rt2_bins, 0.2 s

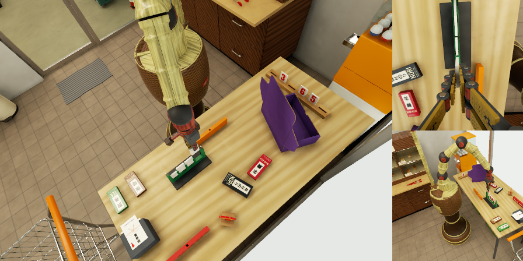R 372 -410 1009, 0 0 -100, -92 40 0, 5. Base. Camera 669 -669 1870, -33 34 -88, 87 48 -14

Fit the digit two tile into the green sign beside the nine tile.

0 128 130 125 128 128 128 255 128 128 128
